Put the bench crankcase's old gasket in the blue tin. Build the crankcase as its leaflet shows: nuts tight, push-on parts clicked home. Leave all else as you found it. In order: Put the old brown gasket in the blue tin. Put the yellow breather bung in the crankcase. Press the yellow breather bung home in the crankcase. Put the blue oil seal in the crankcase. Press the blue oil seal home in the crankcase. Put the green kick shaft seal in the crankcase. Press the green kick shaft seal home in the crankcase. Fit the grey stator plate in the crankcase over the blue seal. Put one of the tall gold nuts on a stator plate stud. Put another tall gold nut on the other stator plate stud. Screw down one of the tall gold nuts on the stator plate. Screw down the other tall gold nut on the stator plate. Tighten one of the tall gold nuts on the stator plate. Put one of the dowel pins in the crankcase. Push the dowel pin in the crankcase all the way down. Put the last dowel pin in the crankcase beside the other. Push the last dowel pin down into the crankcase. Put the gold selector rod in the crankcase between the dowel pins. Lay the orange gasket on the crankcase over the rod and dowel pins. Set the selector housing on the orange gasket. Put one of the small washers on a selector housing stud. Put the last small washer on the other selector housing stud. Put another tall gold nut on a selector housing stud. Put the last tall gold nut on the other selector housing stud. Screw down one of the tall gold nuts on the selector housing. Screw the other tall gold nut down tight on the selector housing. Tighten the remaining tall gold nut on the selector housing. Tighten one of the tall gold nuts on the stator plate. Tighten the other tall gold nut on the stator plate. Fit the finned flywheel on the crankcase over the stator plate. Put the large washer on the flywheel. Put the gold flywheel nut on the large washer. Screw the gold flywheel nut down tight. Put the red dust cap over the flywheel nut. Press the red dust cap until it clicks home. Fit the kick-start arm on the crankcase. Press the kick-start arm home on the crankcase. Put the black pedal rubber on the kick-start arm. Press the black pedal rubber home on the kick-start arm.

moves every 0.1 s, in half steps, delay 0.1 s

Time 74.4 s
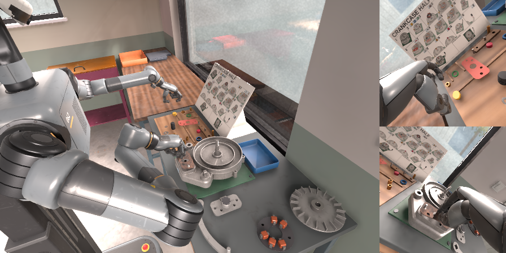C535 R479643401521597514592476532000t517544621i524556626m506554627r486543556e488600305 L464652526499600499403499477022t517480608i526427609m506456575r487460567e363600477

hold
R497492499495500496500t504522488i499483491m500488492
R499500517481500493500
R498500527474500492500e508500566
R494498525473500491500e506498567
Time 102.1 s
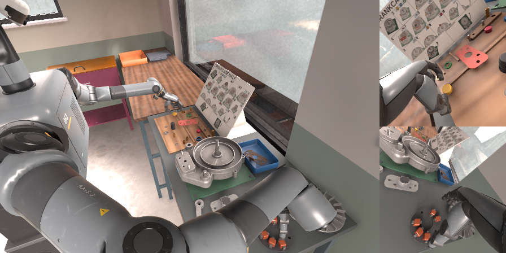C535 R558651338500600499522501598096t517487622i529606623m506607625r487540566e485569273 L464669526498600500403498477022t517480608i526427609m506456575r487460567e368606474

hold
hold
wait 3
L499508498
L497518499
L497520499
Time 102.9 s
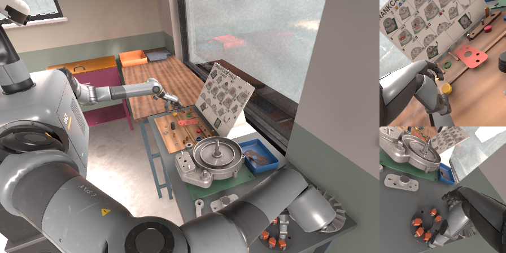C535 R559652338500600499522501598096t517487622i529606623m506607625r487540566e486569273 L464671526498600500403498477022t517480608i526427609m506456575r487460567e368607474

L500516500
L500512500
L500508500
hold
hold
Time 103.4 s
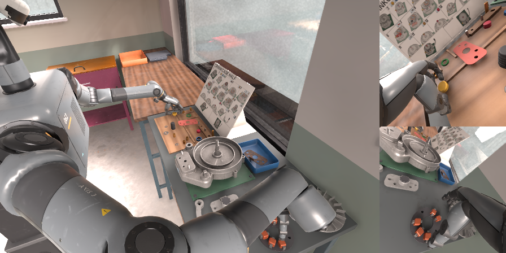C535 R559652338500600499522501598096t517487622i529606623m506607625r487540566e486569273 L464674526498600500403498477022t517480608i526427609m506456575r487460567e369608473

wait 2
Lt500496500i500503500
Lt500495500i500505500
hold
Li500505500
Lt500498500i500505500
Li500505500
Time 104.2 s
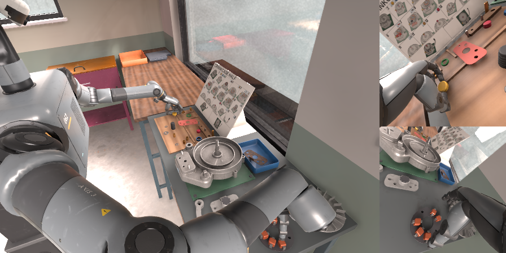C535 R559652338500600499522501598096t517487622i529606623m506607625r487540566e486569273 L464674526498600500403498477014t517475608i526433609m506456575r487460567e369608473

Lt500502500i500501500
Lt500500499i500502499m500500499r500500499
Lt501498498i500502498m500500497r500500497
hold
Lt500496499i500503499m500500497r500500497
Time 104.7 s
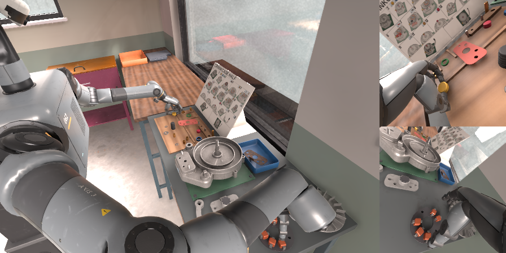C535 R559652338500600499522501598096t517487622i529606623m506607625r487540566e486569273 L464674526498600500403498477013t518475607i526436608m506456573r487460565e369608473

Li500504499m500500497r500500497
Lm500500497r500500497
Lm500500497r500500497
Lm500500497r500500497
hold
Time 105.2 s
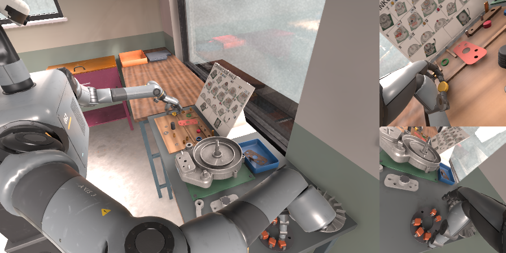C535 R559652338500600499522501598096t517487622i529606623m506607625r487540566e486569273 L464674526498600500403498477011t517473607i526436609m506456569r487460561e369608473

Lm500500497r500499498
hold
hold
L500486500
L501472497
L504462483500498500500
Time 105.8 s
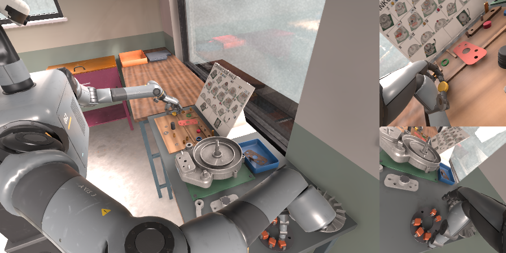C535 R559652338500600499522501598096t517487622i529606623m506607625r487540566e486569273 L464672526498600500403498477011t517473607i526435609m506456565r487459558e368607474

L507458465500496500500
L516466441500492500500
L520478422500488500500
L522484409500486500500
L523484404500484500500
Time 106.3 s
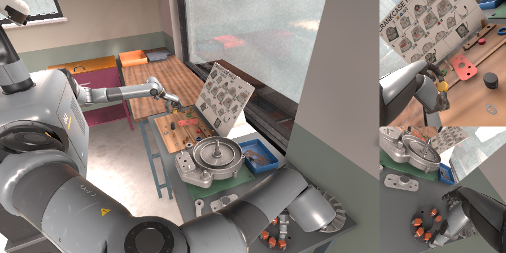C535 R559652338500600499522501598096t517487622i529606623m506607625r487540566e486569273 L468663511498600500405498470011t517473607i526435609m506456565r487459558e362609470

L525482403500484500500
L525482403500486500500
L525484403499486498500
L525482403499484498500
L525482403498484501500
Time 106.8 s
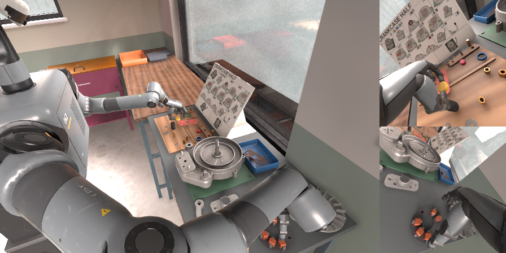C535 R559652338500600499522501598096t517487622i529606623m506607625r487540566e486569273 L475658484499600500410499456011t517473607i526435609m506456565r487459558e364619462

L525482403498486501500
L525484403500486500500
L525484403500484500500
L525482403500484500500
L525482403500486500500
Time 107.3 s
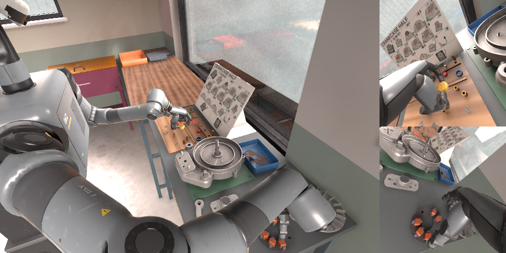C535 R559652338500600499522501598096t517487622i529606623m506607625r487540566e486569273 L482653457500600500418499443011t517473607i526435609m506456565r487459558e376628453

L523484408498486501500
L522486414498488501500
L519488427500490500500
L513494445500492500500
L509504464498494501500
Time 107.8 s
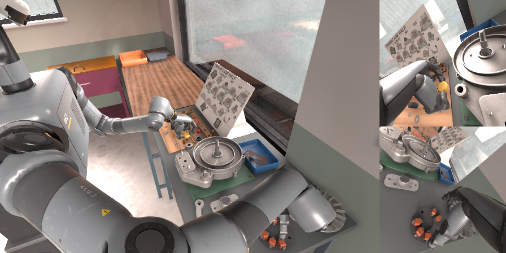C535 R559652338500600499522501598096t517487622i529606623m506607625r487540566e486569273 L488649434500600500425500434011t517473607i526435609m506456565r487459558e389633444

L505514481e510502496
L502516492e502498503
L500512500e498500501
Le497500499
hold
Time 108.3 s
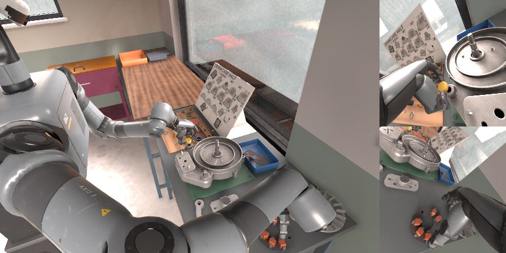C535 R559652338500600499522501598096t517487622i529606623m506607625r487540566e486569273 L489652430499600499426499432011t517473607i526435609m506456565r487459558e390633443

hold
hold
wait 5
L501504497
L500508493503498501500
L500508493
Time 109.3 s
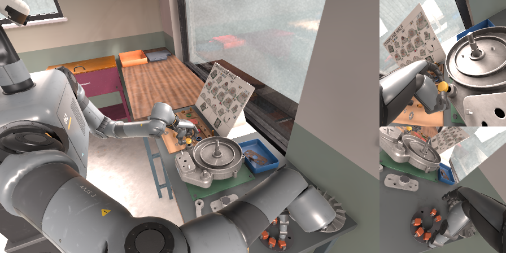C535 R559652338500600499522501598096t517487622i529606623m506607625r487540566e486569273 L489652430499600499426499432011t517473607i526435609m506456565r487459558e390633443

L501506497
L500506500
L500506500
L500504500
hold
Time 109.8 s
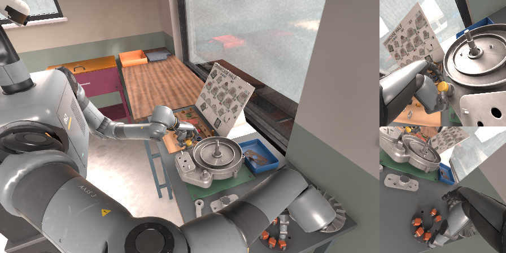C535 R559652338500600499522501598096t517487622i529606623m506607625r487540566e486569273 L489654429499600500427499432011t517473607i526435609m506456565r487459558e390633442

hold
hold
Lt501499500r500499500
Li500502499
Lt500501500i500499500r500501500
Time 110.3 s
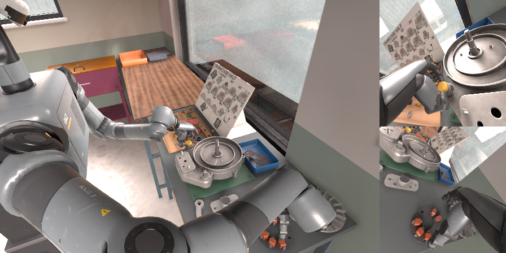C535 R559652338500600499522501598096t517487622i529606623m506607625r487540566e486569273 L489654429499600500427499432011t517473607i526435609m506456565r487458558e390633442

Lt500501500r500501500
Lt500502500i500498500
Lt500503500i500498500
Lt500504500i500497500
Lt500502500i500497500
Lm500500505r500500504
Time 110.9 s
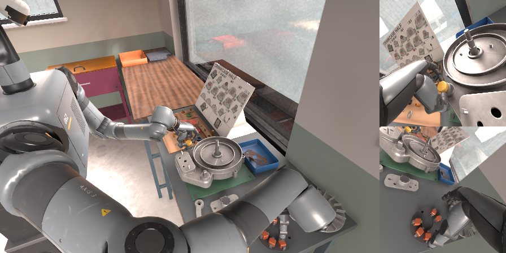C535 R559652338500600499522501598096t517487622i529606623m506607625r487540566e486569273 L489654429499600500427499432017t517477607i526432609m506456565r487459558e390633442

Lm500500506r500501506
Lm500500506
Lm500500505r500500505
hold
L498494501
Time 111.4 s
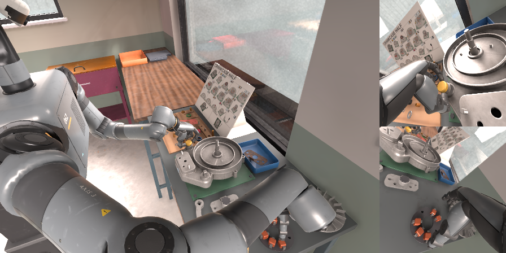C535 R559652338500600499522501598096t517487622i529606623m506607625r487540566e486569273 L489654429499600500427499432018t517477607i526430609m506456573r487460565e390633442

L498486501m500500501
L500482500m500500501
L500484500
L500490500
hold
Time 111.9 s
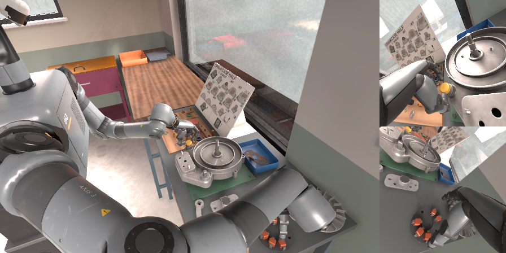C535 R559652338500600499522501598096t517487622i529606623m506607625r487540566e486569273 L489651429499600500427499432018t517477607i526430609m506456575r487460566e391633442

hold
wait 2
Lt501496500i500504500
Lt500491500i499509500
Lt500488500i499512500
Li499507500
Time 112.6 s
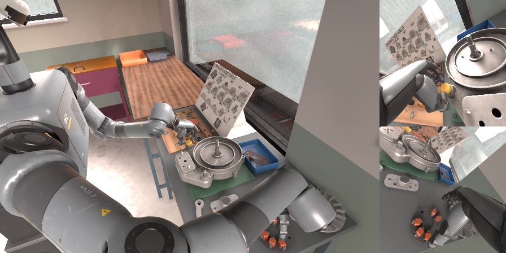C535 R559652338500600499522501598096t517487622i529606623m506607625r487540566e486569273 L489651429499600500427499432007t517470608i525438609m506456575r487460566e391633442

Li499505500
Lt500502500i500501500
Lt501502498i499508497m500500498r500500499
Lt500504500i500501500m500500501r500500501
Lt500497500m500500501
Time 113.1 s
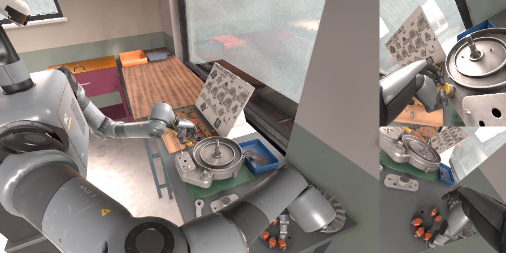C535 R559652338500600499522501598096t517487622i529606623m506607625r487540566e486569273 L489651429499600500427499432000t518468607i525446608m506456574r487460566e391633442

L500506500t501492498i500505498m500500499r500500499
L500510500t500499500i500499500m500500499r500500499
L500514500t500499501m500499500r500501500
L498516501i500495502m500500501r500500501
L498518501
